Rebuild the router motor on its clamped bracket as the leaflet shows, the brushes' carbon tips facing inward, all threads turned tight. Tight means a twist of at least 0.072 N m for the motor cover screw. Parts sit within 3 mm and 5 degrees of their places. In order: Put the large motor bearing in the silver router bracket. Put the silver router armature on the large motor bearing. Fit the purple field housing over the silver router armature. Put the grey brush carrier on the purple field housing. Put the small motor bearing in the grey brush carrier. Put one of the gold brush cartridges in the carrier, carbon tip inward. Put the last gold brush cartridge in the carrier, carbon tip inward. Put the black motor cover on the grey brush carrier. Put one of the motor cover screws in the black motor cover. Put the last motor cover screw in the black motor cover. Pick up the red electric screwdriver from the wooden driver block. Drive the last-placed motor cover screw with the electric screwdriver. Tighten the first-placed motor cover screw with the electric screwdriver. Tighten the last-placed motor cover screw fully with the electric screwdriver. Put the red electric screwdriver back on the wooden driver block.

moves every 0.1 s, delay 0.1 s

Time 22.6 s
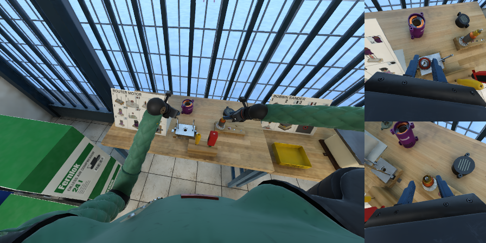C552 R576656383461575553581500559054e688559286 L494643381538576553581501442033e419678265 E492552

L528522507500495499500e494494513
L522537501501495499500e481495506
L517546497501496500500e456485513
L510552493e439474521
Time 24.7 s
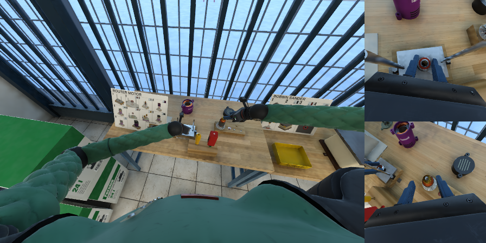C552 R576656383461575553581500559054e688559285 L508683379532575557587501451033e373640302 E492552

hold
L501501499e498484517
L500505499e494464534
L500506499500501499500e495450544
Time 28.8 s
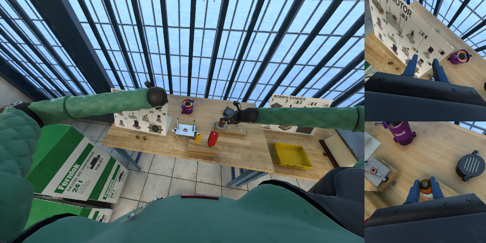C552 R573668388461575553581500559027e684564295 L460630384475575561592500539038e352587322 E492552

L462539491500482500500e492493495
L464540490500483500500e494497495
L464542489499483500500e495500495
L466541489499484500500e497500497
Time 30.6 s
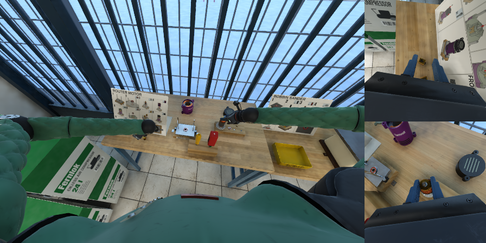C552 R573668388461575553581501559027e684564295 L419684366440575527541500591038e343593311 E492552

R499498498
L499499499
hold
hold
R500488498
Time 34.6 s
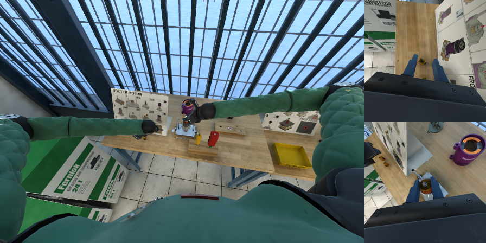C552 R506657378450576541564501577027e653578338 L419685366440575527541500591038e344593310 E492552

R500515498
R500512498
R500507498
R500502498
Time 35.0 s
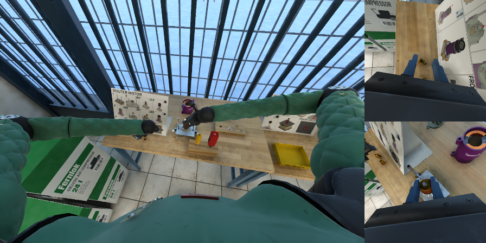C552 R506664378450576541564501577027e652582337 L419685366440575527541500591038e344593310 E492552

hold
hold
R499500499500500499515
hold
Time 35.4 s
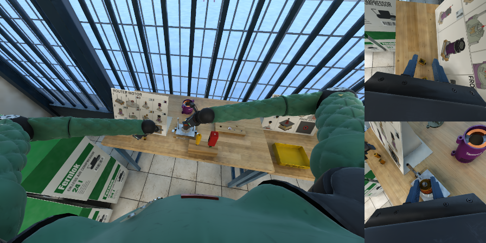C552 R506665378449576542564500577027e652583337 L419685366440575527541500591038e344593310 E492552

hold
hold
hold
hold
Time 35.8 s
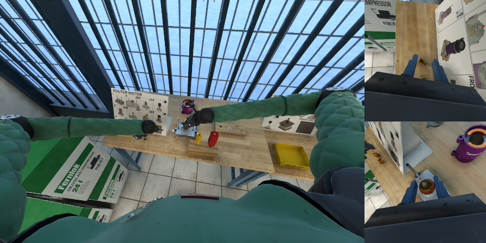C552 R506665378450576541564500577042e651583337 L419685366440575527541500591038e344593310 E492552

R503490496e500493502 L500498499500503499500
R505481494e504486501 L500498499499507499500
R508472492e508482498 L499497500499511499500
R509469493500499500500e510480496 L499497500499515498500
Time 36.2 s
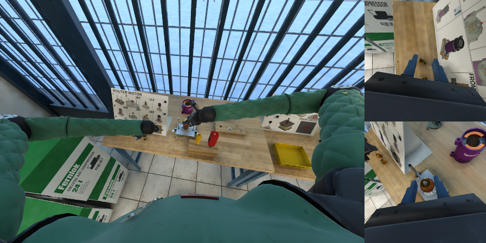C552 R507660377450576541564500577042e653580337 L419684366443576530547501588038e343592310 E492552

R507474503499497499500 L499498500499517498500
R503484517497494497540 L499499500499518497500
R503495533497492496540 L498500501498519497500
R503501545497490495540e482471522 L498499500498520498500e488486490
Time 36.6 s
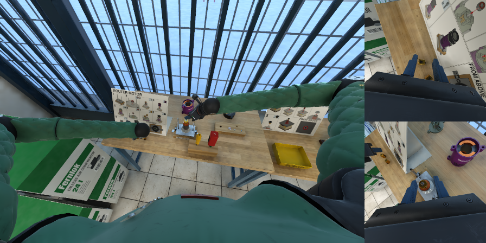C552 R510651382449578537559500581050e656570337 L419684367455579542568500573038e338587306 E492552

R504507550497490495540e477470526 L499499499498520498500
R505509551497490495529 L499499499498519498500
R506512550498491495500 L499499498498519498500
R505513549498491495500 L499498498498519498500e489486489
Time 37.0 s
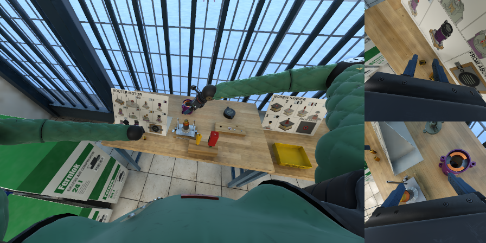C552 R513655403450583525546501589110e649559345 L419685367470581550586500551038e332581300 E492552

R506516549498491494500 L499498498497519499500
R505516549498490494500 L499499498497520499500
R505519543498491495500 L499499498497520499500e492485492
R504518535499492496500 L499500497497519499500
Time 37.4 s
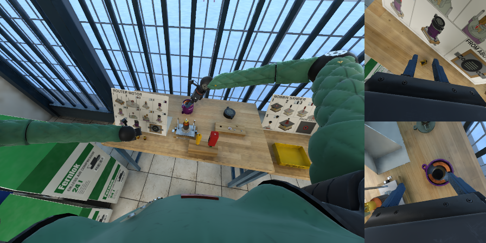C552 R515663425454588515533501594110e638557354 L418685366487584553597500523038e327575294 E492552

R504515524500494496500 L500499497497519499500e491494487
R503511513500496497500 L500499497498519499500e491500484
R501505505 L499498496498519500500e492502484
L499499496497519500500e495498490
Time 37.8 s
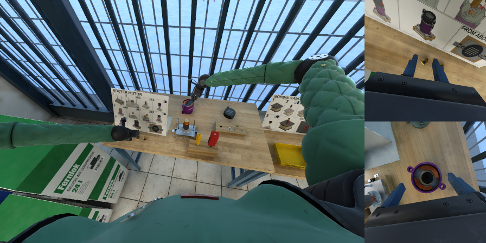C552 R516669434457590511525501597110e630562358 L418684365503586552600500495038e322571287 E492552

L500500497497519500500e497496495
L500499498497519500500e497497495
L499500497497519501500
L500500497498519501500e501491505
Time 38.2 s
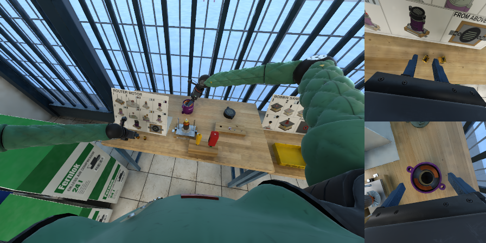C552 R516669435457590511525500597110e630563358 L418685365516588545594500467038e319570281 E492552

L500500497498517501500e501493505
L500500497498515501500
L500499497499511501500e503495508
L501498498499508500500e502499505
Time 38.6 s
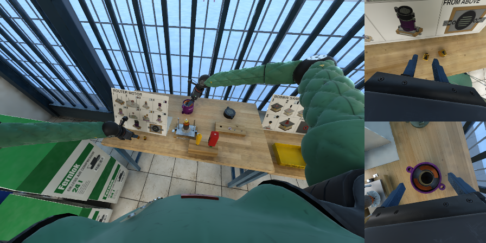C552 R516669434457590511525500597110e630563358 L418686364525589537583500445038e319566281 E492552

hold
R501498499 L501499499
R501499499500499500500
hold
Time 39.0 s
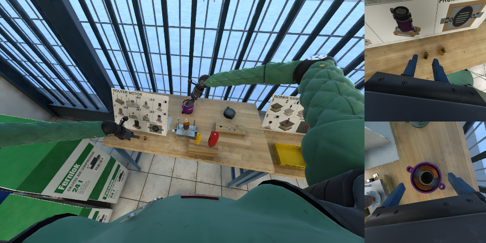C552 R516669434457590511525500597110e630563358 L417686363527590535581499441038e318566280 E492552

hold
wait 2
L502498499
R502498499 L503498498
hold
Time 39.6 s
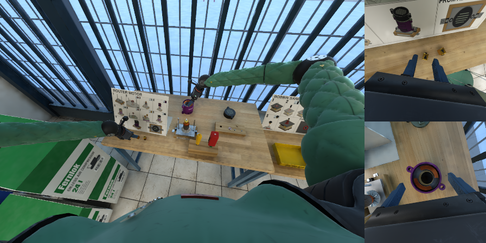C552 R516669434457590511525500597110e630563358 L418686363527590535581499441038e318566280 E492552

L502499499
hold
hold
R498506499
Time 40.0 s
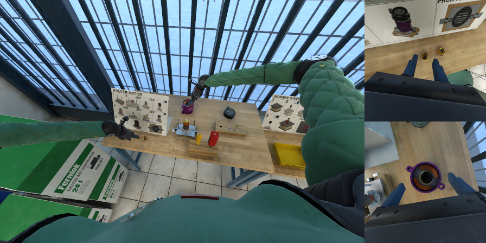C552 R516669435457590511525500597110e630563358 L418686363527590535581499441038e319567281 E492552

R495514500
R492519501500501500500e482514508
R491519502e480513509
R493516501
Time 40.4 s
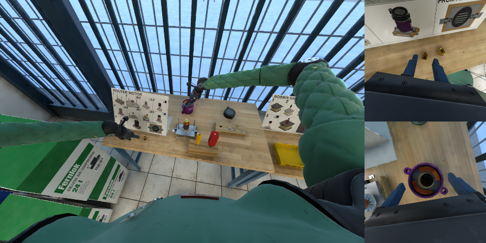C552 R514676435457590511525500597110e627565360 L418686363527590535581499441038e318566281 E492552

R496512500
R498506499
hold
hold
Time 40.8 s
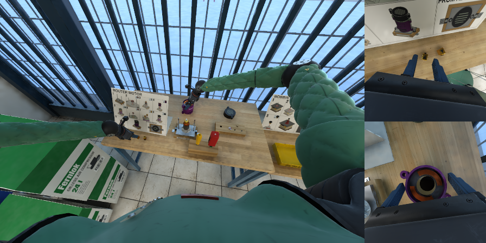C552 R512681435457590511525500597110e623568361 L418685363527590535581499441038e319566280 E492552

R501498499501500500460
R501498499501500500460
R501498499500500500460
hold
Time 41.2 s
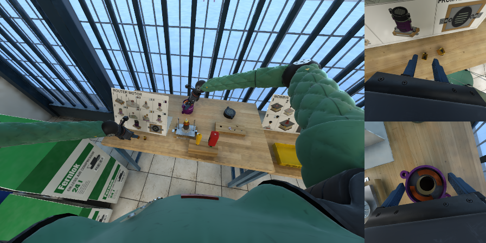C552 R512680436457590512525500597110e623568361 L418685363527590535581499441038e319566281 E492552

hold
hold
R501499499500500500460
R501499499500500500490
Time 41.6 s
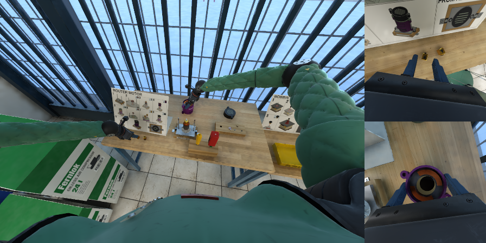C552 R512680436457590511525500597093e623568361 L418685363527590535581499441038e319566281 E492552

R501499499500500500490
R501499499500500500490
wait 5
R501490499500501500500
R500479497500502500500
R499463491500505500500
R500452482500508500500
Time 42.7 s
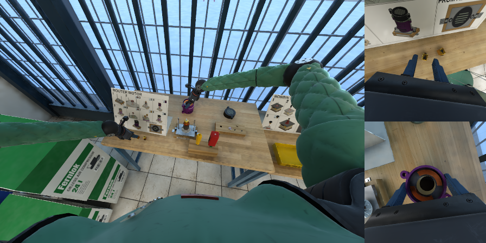C552 R512677435458590512527500596093e624566360 L418686363527590535581499441038e318566280 E492552

R499448474501511500500
R498451467501512500500e511471495
R497454462500513501500e510473494 Le505500510
R497457461500514501500e511477493
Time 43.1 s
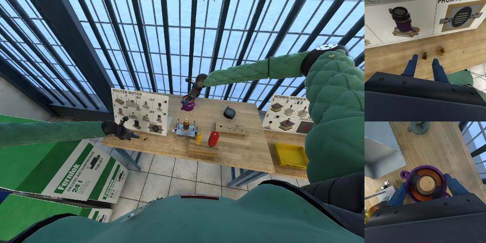C552 R511659425461590519541499591093e631552358 L418686363527590535581499441038e318567280 E492552

R497462459500514501500e510485493 Le503502507
R497461457500514501500e511486492
R497464455499514500500e508489494
R497466453499515500500e505493496 Le503501507
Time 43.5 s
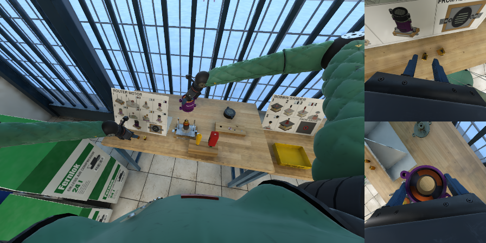C552 R510643408465590527560499580093e638543353 L418686363527590535581499441038e319567280 E492552

R496469451500516501500e503496497
R496476452500517501500e498499501
R497487457500516500500e494503505
R498496466500513500500e491508507 Le504499509
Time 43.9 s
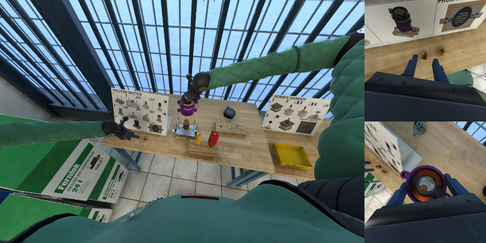C552 R508631389472590534577500564093e641540351 L418686363527590535581499441038e318567281 E492552

R499507478500509500500e491513507 Le503500508
R500511489500506501500e492512506 Le503501507
R501506495
R502500497500501500500
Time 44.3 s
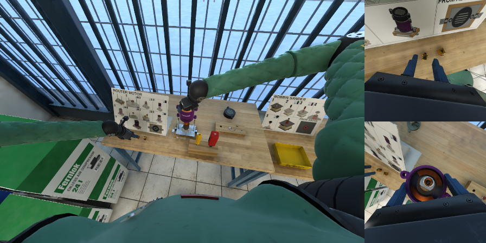C552 R507634379478590538586500551093e639544353 L418685364527590535581499441038e319566281 E492552

L501498498
hold
R501497498
R501501498
